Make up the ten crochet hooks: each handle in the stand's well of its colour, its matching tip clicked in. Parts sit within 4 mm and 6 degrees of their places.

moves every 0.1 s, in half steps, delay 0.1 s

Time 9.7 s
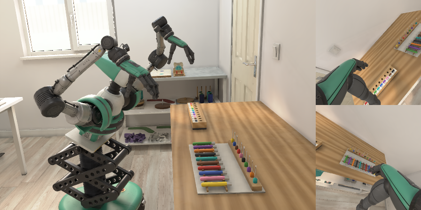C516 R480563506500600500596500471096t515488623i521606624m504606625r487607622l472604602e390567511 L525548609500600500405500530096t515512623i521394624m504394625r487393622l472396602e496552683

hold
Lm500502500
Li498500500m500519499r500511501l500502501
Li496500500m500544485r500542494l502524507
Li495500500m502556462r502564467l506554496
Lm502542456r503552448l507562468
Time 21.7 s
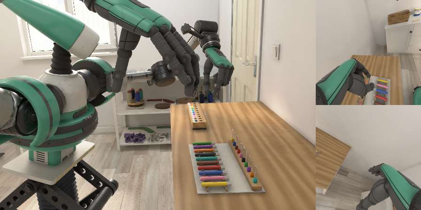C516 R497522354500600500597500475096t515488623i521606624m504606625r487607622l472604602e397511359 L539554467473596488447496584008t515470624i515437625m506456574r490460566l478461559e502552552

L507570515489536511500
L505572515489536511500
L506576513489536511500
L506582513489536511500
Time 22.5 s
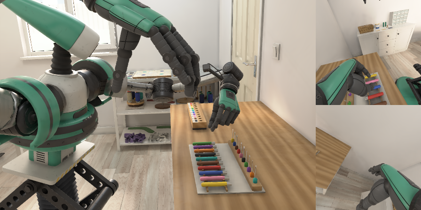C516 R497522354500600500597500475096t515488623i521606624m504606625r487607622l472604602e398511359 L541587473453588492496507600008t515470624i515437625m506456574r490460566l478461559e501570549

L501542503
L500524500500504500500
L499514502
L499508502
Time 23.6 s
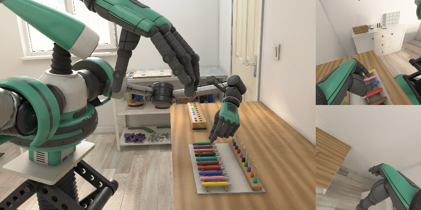C516 R497522354500600500597500475096t515488623i521606624m504606625r487607622l472604602e398511359 L541596474451587494502508600008t515470624i515437625m506456574r490460566l478461559e501574546

hold
hold
L500518500e498502506
L500540500e496510505
L501564503e491522501
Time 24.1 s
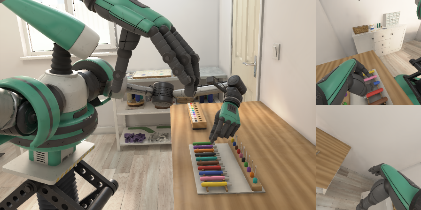C516 R497522354500600500597500475096t515488623i521606624m504606625r487607622l472604602e398511359 L542597474451587494502509600008t515470624i515437625m506456574r490460566l478461559e501574546

L503578503498498499500e491528497
L502580501e491526497
L500570500
L498550499
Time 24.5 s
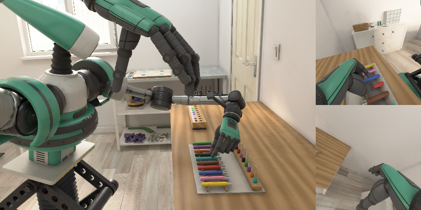C516 R497521354500600500597499475096t515488623i521606624m504606625r487607622l472604602e398511359 L542611474451587493502509600008t515470624i515437625m506456574r490460566l478461559e499579545

L500532500
L500524500
L499522502
L499516502
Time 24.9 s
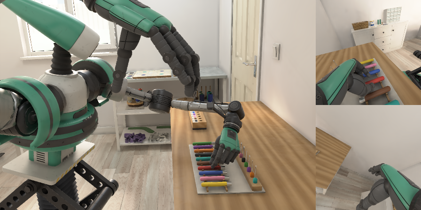C516 R497522354500600500597500475096t515488623i521606624m504606625r487607622l472604602e398511359 L542621474451587493502509600008t515470624i515437625m506456574r490460566l478461559e498582544

L500508500
hold
hold
L500500500
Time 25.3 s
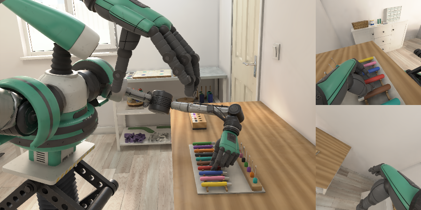C516 R497522354500600500597500475096t515488623i521606624m504606625r487607622l472604602e398511359 L542624474452587493502509600008t515470624i515437625m506456574r490460566l478461559e498583544

hold
Lt500496500i500503500
Lt500494500i500505500
Li501505500
Lt500499500i501506500
Lt500497499i500502499
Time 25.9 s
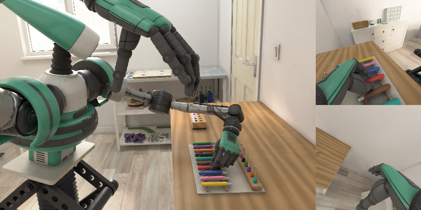C516 R497522354500600500597500475096t515488623i521606624m504606625r487607622l472604602e398511359 L542624474452587493502509600003t515467625i516441626m506456574r490460566l478461559e498583544

L498500499t501493498i501506498m500500499r500500499
Lt501488496i501509496m500500497r500500497l501500497
hold
L500498500t501489497m500500497r500500497
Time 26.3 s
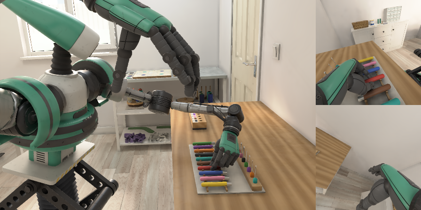C516 R497522354500600500597500475096t515488623i521606624m504606625r487607622l472604602e398511359 L542624474452587493502509600002t515466624i516442625m506456572r490460564l479461558e498583544

L500492500m500500497r500500497l501499497
L500482500m500500497
L500464500m500500497r500500497
L499448502m500500497r500500497l500500498
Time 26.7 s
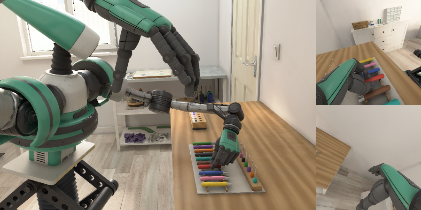C516 R497522354500600500597500475096t515488623i521606624m504606625r487607622l472604602e398511359 L542621474452587493502509600002t515466624i516442625m506456569r490460561l479460555e498582544

L500432506504496495500
L501422515507494492500i502510497m500500497r500499497l500500498
L500424540509492488500
L500436568509490486500e485468569
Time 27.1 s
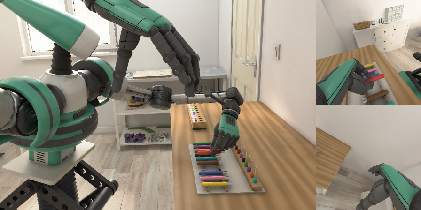C516 R497522354500600500597500475096t515488623i521606624m504606625r487607622l472604602e398511359 L542607476455589494499506600002t515465624i516441625m506456566r491459558l479460552e498578548

L500452592511488483500m500499498r499499499l500499499e474468582
L499466604511488481500e464472585
L501476611514486480500
L501486611516486480500m500500499r500499499l500499499
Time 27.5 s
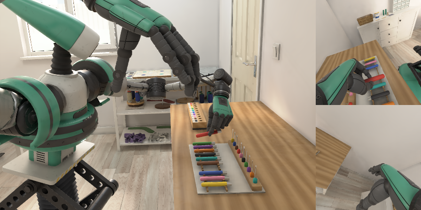C516 R497521354500600500597500475096t515488623i521606624m504606625r487607622l472604602e398511359 L543598493467594498492500600002t515465624i516442625m506455564r490458557l479459551e493572565

L501490611517484478500
L501494611515484478500
L500496613517484477500
L499496613518482475500
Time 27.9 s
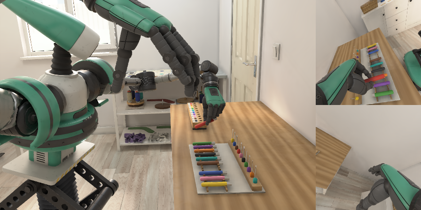C516 R497522354500600500597500475096t515488623i521606624m504606625r487607622l472604602e398511359 L544596521484599507477490597002t515465624i516441625m506455563r490458556l478458551e481566581

L499496611518482475500
L501496611518482475500
L501498611519482473500
L501498611519482473500
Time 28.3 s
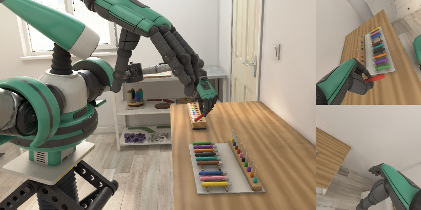C516 R497522354500600500597500475096t515488623i521606624m504606625r487607622l472604602e398511359 L544596545501598519462483591002t515465624i516441625m506455563r490458556l478458551e465556593

L499498611519482473500
L499498611519482471500e424440514
L502498610519480471500e431452508
L501498611519480473500
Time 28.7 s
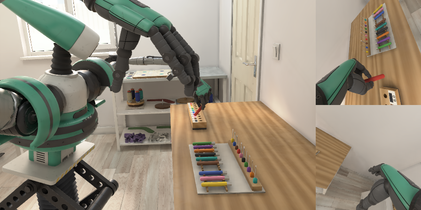C516 R497521354500600500597500475096t515488623i521606624m504606625r487607622l472604602e398511359 L545595566516594532448480583002t515465624i516441625m506455563r490458556l478458551e448542598

L501500611519482473500
L502500610519482473500
L502500610519482473500
L501500611518482475500
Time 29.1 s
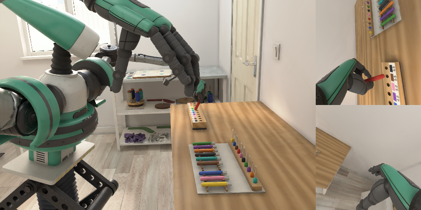C516 R497522354500600500597500475096t515488623i521606624m504606625r487607622l472604602e398511359 L546595593529582549432483571002t515465624i516441625m506455563r490458556l478458551e437534598

L501500611518482475500
L504500610517484477500
L504498610517484477500
L504500610515484478500t502491497i501510497r500499500
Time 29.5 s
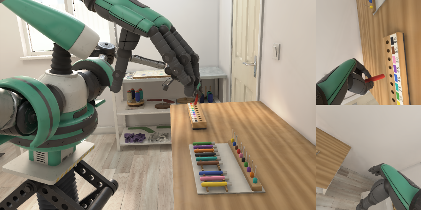C516 R497522354500600500597499475096t515488623i521606624m504606625r487607622l472604602e398511359 L546594614536571561422487561002t515465624i516441625m506455563r490458556l478458551e432531597

L503500612515486478500
L505500613514486480500
L506500611513488481500
L504500608513488483500
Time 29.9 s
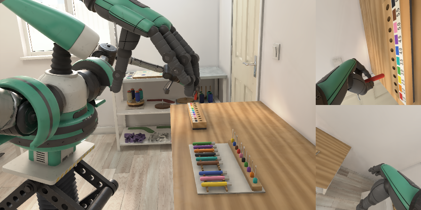C516 R497522354500600500597499475096t515488623i521606624m504606625r487607622l472604602e398511359 L547594642539557573414495550002t516465624i516442626m506455563r490457556l478458551e433533598

L504504593509490486500
L504510574506494489500
L503514548504496495500
L502516524
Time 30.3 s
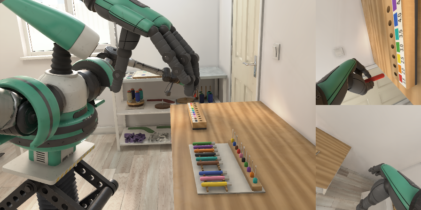C516 R497521354500600500597499475096t515488623i521606624m504606625r487607622l472604602e398511359 L548595660539549578411500545002t516466624i516442626m506455563r490457556l478458551e439538599

L501512509
L500508504
hold
hold
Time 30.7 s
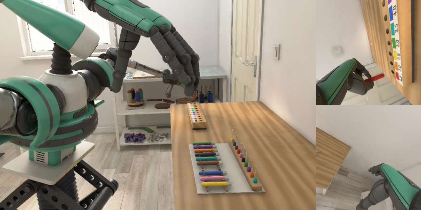C516 R497522354500600500597499475096t515488623i521606624m504606625r487607622l472604602e398511359 L548598662539548578410500544002t516466624i516442626m506455563r490457556l478458551e441539599

L501500498
hold
hold
L498526499
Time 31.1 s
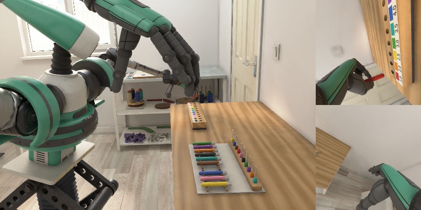C516 R497522354500600500597500475096t515488623i521606624m504606625r487607622l472604602e398511359 L548598662539548579410500544002t516466624i516442626m506455563r490457556l478458551e441540599

L498550499500502500500e504538506
L503548499e510528502
L499530502
L500522500
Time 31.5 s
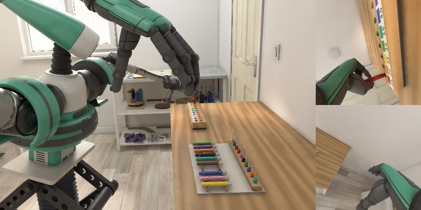C516 R497522354500600500597500475096t515488623i521606624m504606625r487607622l472604602e398511359 L548606662539549578411499545002t516466624i516442626m506455563r490457556l478458551e442545599

L499524497
L501530498
L499528502
L499516502
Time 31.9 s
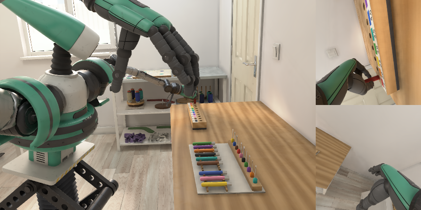C516 R497521354500600500597499475096t515488623i521606624m504606625r487607622l472604602e398511359 L548611662539549578411500545002t516466624i516442626m506455563r490457556l478458551e443548600

hold
hold
Lt500493498i501508497
L500500500t500498499i500503499
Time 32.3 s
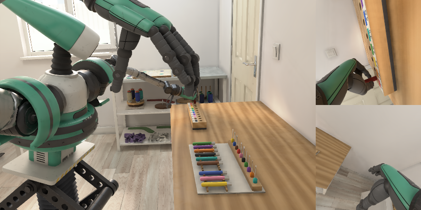C516 R497522354500600500597500475096t515488623i521606624m504606625r487607622l472604602e398511359 L548613662539549578411499545002t516466624i516442626m506455563r490457556l478458551e444549599

Lt500501500i500499500
Lt500501500i500498500
Lt500501500i500498500
Lt500502500i500498500
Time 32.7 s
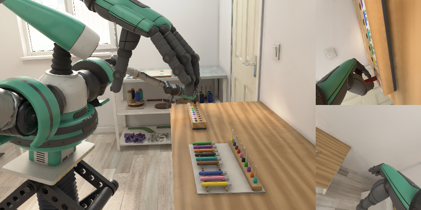C516 R497522354500600500597500475096t515488623i521606624m504606625r487607622l472604602e398511359 L548614662539549578411499545005t516467624i516440626m506455563r490457556l478458551e444549599

Lt500503500i499497500
Lt500502500m500500502r500501502l500501501
Lm500500504r500500504l500502505
Lm500501504r500501504l500501504
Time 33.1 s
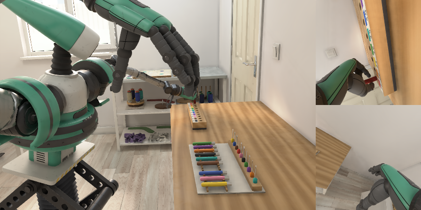C516 R497522354500600500597500475096t515488623i521606624m504606625r487607622l472604602e398511359 L548613662539549578411499545009t515470624i515437626m506455564r490457557l478459551e444549599

Lm500501507r500502506l501502504
L500498500m500500505r500502505l501501504e495506502
Lm500499504r500500503l501501504e490514503
Lm500500502r500500502
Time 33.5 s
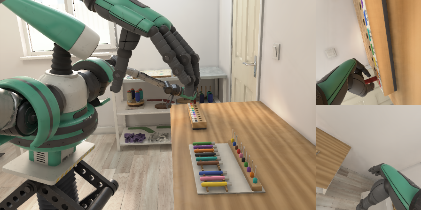C516 R497522354500600500597500475096t515488623i521606624m504606625r487607622l472604602e398511359 L548613662539549578411500545008t515470624i515436626m507456570r490459563l479461556e444549600

Lm500500502r500500502e490516503
L500498500l500500501
Lm500500502r500501501e491512501
hold
